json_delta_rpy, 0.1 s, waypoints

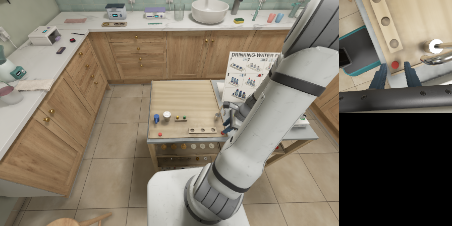R 357 -185 65, 9 25 -96, 94 -35 0, 35. Base. Camera -2 143 703, 60 -6 -80, -10 -100 0

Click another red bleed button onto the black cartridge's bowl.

{"arm": {"position": {"x": 0.0, "y": 0.0, "z": -6.0}, "rotation": {"roll": -0.1, "pitch": -0.1, "yaw": 0.0}}, "base": {"forward": 0.2, "left": 0.0, "turn_left": -0.1}}
